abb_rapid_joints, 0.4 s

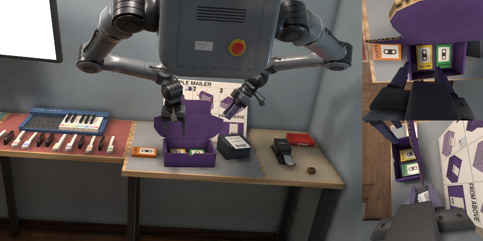R joints 46 58 -76 105 -52 -1 34, 391 -183 196, 0 53 -85, 100 1 0, 29. L joints 47 31 -92 111 -61 -52 140, 318 56 141, 22 -14 -96, -22 -97 9, 65. Torso joints 687. Base. Camera -1094 212 835, 90 -11 -41, -9 -99 8
T_ROB_R: MoveAbsJ [46.3,57.7,-75.7,104.9,-52.1,-1.4,34.4], vmax, fine, tool0;
T_ROB_R: g_MoveTo 29.4;
T_ROB_L: MoveAbsJ [47.0,31.0,-92.2,110.9,-60.5,-52.2,140.3], vmax, fine, tool0;
T_ROB_L: g_MoveTo 65.1;
Set_torso [686.9];
Set_base [0.0,0.0,0.0];

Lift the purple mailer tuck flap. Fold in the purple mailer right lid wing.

T_ROB_R: MoveAbsJ [46.3,57.7,-75.8,104.8,-52.1,-1.4,34.4], vmax, fine, tool0;
T_ROB_L: MoveAbsJ [51.6,53.3,-97.2,125.2,-30.0,-37.7,92.5], vmax, fine, tool0;
T_ROB_L: g_MoveTo 50.0;
